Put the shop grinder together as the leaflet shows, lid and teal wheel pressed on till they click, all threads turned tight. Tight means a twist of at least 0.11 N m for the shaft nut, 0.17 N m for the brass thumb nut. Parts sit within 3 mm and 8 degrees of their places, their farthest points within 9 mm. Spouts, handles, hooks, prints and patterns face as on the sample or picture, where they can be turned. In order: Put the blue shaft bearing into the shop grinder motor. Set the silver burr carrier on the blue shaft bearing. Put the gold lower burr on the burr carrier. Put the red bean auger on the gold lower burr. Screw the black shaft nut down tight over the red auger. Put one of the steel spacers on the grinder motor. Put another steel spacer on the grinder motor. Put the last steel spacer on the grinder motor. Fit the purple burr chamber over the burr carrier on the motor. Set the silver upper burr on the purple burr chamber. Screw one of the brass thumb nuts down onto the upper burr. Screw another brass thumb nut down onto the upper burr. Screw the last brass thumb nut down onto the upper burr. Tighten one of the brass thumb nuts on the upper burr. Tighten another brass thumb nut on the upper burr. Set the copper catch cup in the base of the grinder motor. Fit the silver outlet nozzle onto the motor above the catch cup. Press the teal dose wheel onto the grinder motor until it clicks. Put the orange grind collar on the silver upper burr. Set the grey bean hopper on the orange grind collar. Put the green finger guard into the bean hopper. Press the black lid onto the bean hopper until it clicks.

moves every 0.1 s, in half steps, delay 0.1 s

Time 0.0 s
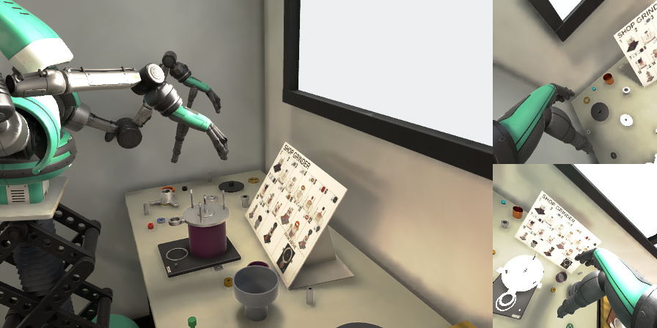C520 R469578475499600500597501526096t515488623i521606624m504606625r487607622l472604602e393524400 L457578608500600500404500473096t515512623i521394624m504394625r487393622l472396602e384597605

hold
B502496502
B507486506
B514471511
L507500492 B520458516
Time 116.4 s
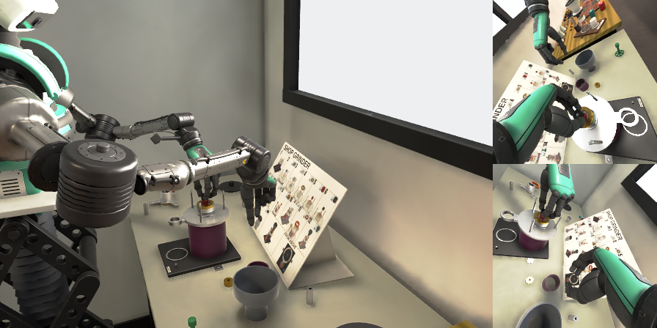C520 R502611457499600500517500599028t515526625i523569626m506569626r490540566l479539560e450549367 L468615502501600500428500570014t521468624i524438625m504440625r490458556l478458551e379583558

R531514485500528500500 L500498500t500501500i500498500m500497500
R540530481500534500500 Lt500502500i500497500m499497500
R543538481500538500500 Lt497506500i500496500m501494500r500502502l500501501
R544540480500538500500 Lt496505500r500501506l501502505
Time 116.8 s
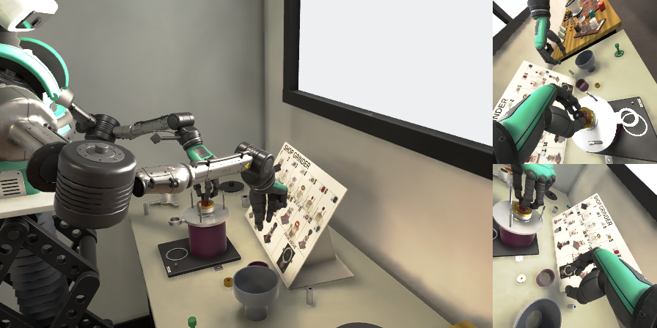C520 R508614454499600500537501593028t515526625i523569626m506569626r490540566l479539560e450549367 L468614502501600500428500570019t521470624i523435625m504437625r490458556l478458551e379583558

R541540480500538500500 L500490503502502501500t495504500m502497500r500501505l500502504
R544540480500538497500 L499474507t497500500l501501506
R544540480500540497500 L498466517500504500500t498502500i500498500m501498500r500499504
R543540481498538499500 L497468531500506500500l501501504
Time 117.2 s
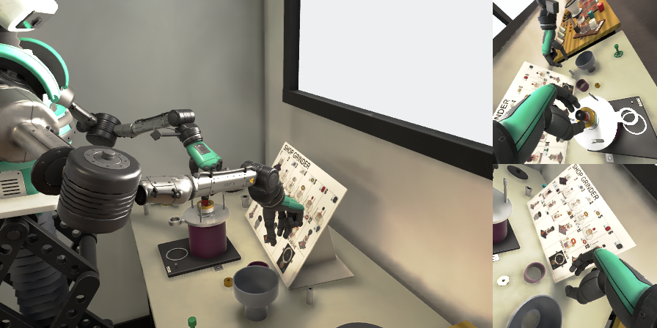C520 R517623450499600500561501580028t515526625i523569626m506569626r490540566l479539560e450551369 L468611503500600501429500571026t516474624i524433625m505433625r490460561l478460556e380582558

R543540481500538500500 L493480554499512502500l500500502
R543540481500538500500 L492494577499518502500r500500502
R543540481498538499500 L492506596500520500500l500500501
R541538483500536497500 L491510603500522500500
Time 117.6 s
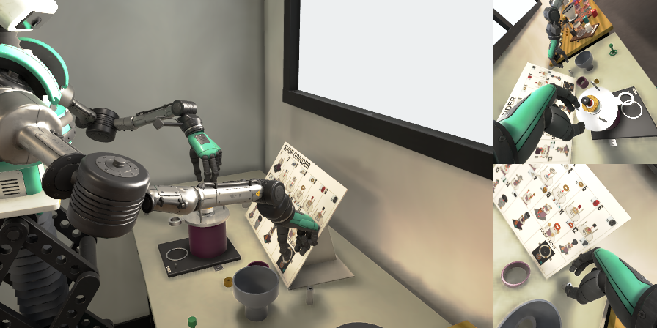C520 R526631445498600500580501560028t515526625i523569626m506569626r490540566l479539560e451555373 L466608515500600500436500577030t516476624i524431625m506431625r490459565l479461559e378578563

R537540484500532497500 L488510606500522500500r500501501
R531544485498528499500e506520529 L488510606500522500500
R522540490500520500500e508514525 L489510602500522500500
R514530493500514500500 L490510594500522500500
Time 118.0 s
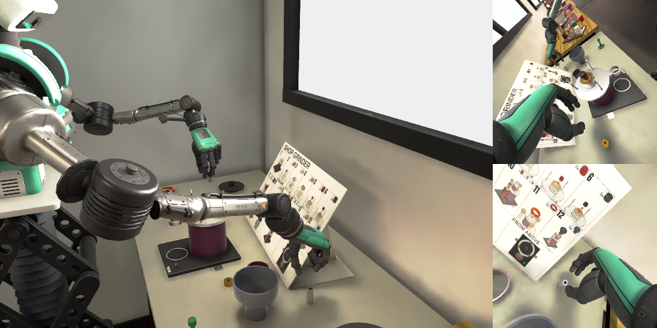C520 R533640442499600499591501542028t515526625i523569626m506569626r490540566l479539560e452560378 L464610536500600500449500586030t516476624i524431625m506431625r490460566l479461560e373574569

R508518497 L491512584502520501500
R504508498498504499500 L492512567502516501500
L495512549500510500500
L497512531500506500500
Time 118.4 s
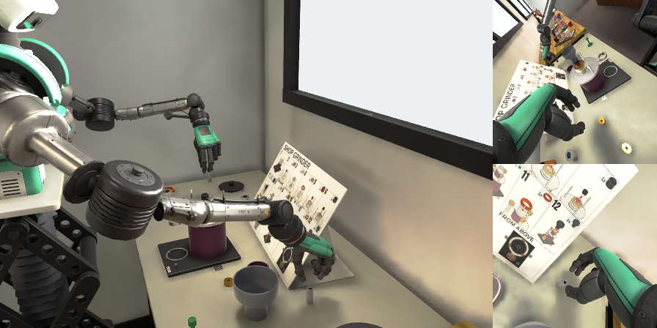C520 R535644441499600499593501537028t515526625i523569626m506569626r490540566l479539560e453562381 L462613552500600500461500592030t516476624i524431625m506431625r490460566l479461560e373571571

L498510517502504501500
L499506507
hold
hold
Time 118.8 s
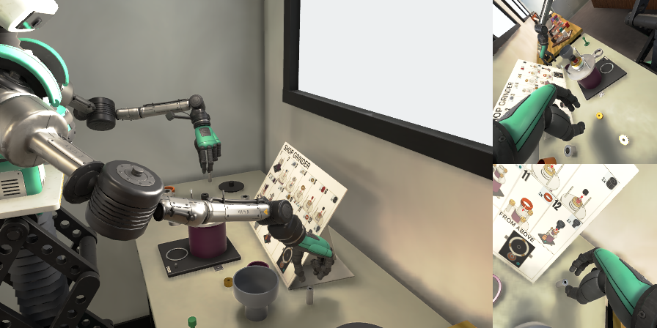C520 R535644441499600499593501537028t515526625i523569626m506569626r490540566l479539560e453562381 L462615555500600500463500593030t516476624i524431625m506431625r490460566l479461560e374571571

hold
R498512499
R500526497
R498538499
R500542497
R500536500501500498500
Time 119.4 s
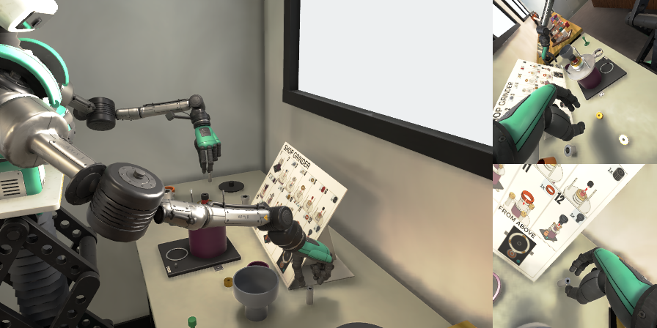C520 R535648441499600499593501537028t515526625i523569626m506569626r490540566l479539560e453564383 L462614555500600500463500593030t516476624i524431625m506431625r490460566l479461560e374571571

R500524500
R500512500
hold
hold
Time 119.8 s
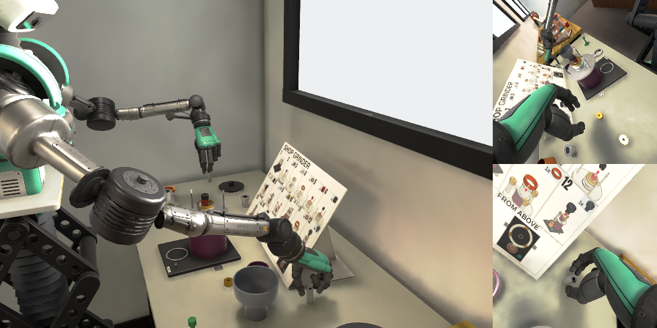C520 R534654441500600500593500537028t515526625i523569626m506569626r490540566l479539560e453566385 L462615555500600500463500593030t516476624i524431625m506431625r490460566l479461560e374571571

Rt500504500i500496500m500496500
Rt500506500i500493500m500494500
Rt500506500m500494500
Rt500505499i500493499m500493499
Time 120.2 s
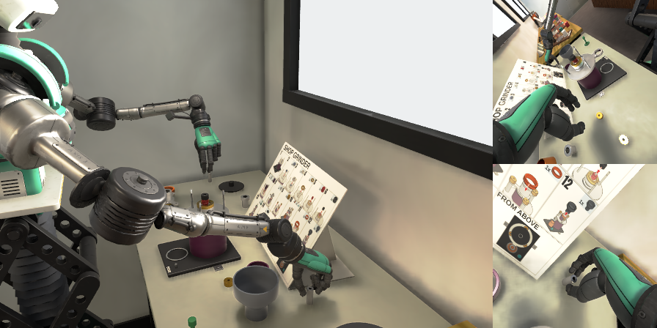C520 R534654441500600500593500537019t515530625i524564626m506564626r490540566l479539560e453566386 L462615555500600500463500593030t516476624i524431625m506431625r490460566l479461560e374571571

Rt500505499i500493499m500494499
Rt500505500i500494500m500494500
Rt501500500i500500499m500499500
Rt501505498i499499499m500498498r500500499l500500499
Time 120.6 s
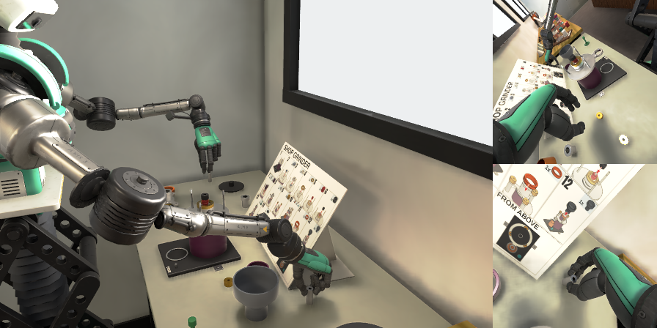C520 R535654441500600500593500537011t515532625i524558626m506559626r490540566l479539560e453566385 L462615555500600500463500593030t516476624i524431625m506431625r490460566l479461560e374571571

Rt501510496i499497498m500496497r500500497l500500497
Rt501513495i499495498m499495497
Rt500511497i499494498r500500497
Rm500494498r500500497l501501497
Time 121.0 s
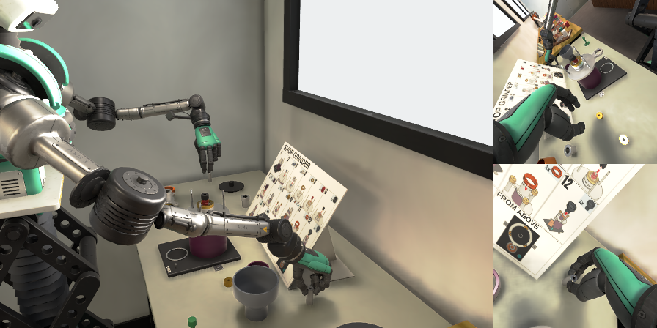C520 R535654441500600500593500537009t516535623i524559625m506559625r490540563l479539557e453566385 L462615555500600500463500593030t516476624i524431625m506431625r490460566l479461560e374571571

Ri499493498m500495498
Rr500500497
Rt500509497i499495498m500496498r500500497l500500498
R500496500t500507498i499496499m500497499l500500498
